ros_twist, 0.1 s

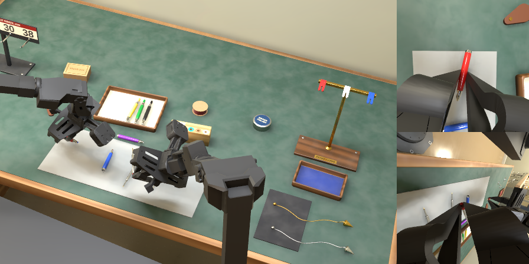R 342 -126 87, 9 72 -69, -37 66 65, 5. L 405 106 45, 7 29 -95, 98 -18 2, 9. Camera -502 -581 1220, 66 24 -72, 40 -91 6

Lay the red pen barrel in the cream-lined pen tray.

right_twist: {linear: {x: 0.000, y: 0.000, z: 0.000}, angular: {x: 0.00, y: 0.00, z: 0.00}}
right_gripper: {position: 0.001}
left_twist: {linear: {x: 0.049, y: -0.080, z: 0.021}, angular: {x: -0.96, y: 0.33, z: 1.26}}
left_gripper: {position: 0.005}
